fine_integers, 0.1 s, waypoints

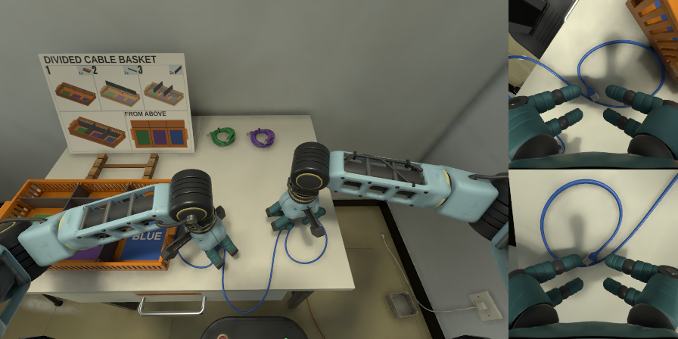R 378 -100 793, 0 0 -100, -31 95 0, 26, tips 19 -21 109, 19 21 109, -19 21 109, -19 -21 109. L 316 100 794, 0 0 -100, 72 69 0, 27, tips 19 22 109, 19 -21 109, -19 -21 109, -19 21 109. Base. Head 0 52. Camera 129 0 1323, 62 0 -79, 0 -100 0
37828,-9992,79298,-4947,30989,37,2592,1857,-2111,10931,1857,2101,10880,-1857,2082,10897,-1857,-2102,10929,31567,10013,79446,12276,28904,16,2683,1856,2159,10869,1857,-2144,10890,-1857,-2125,10869,-1857,2096,10915,0,0,0,-9,9023

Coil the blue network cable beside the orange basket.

38015,-9987,79648,-11416,29249,53,2557,1857,-2115,10926,1857,2108,10871,-1857,2102,10904,-1857,-2099,10939,31655,9814,79803,19017,24997,0,2794,1856,2215,10942,1857,-2212,10912,-1857,-2207,10899,-1857,2072,10903,-5,-82,-2,-22,9027
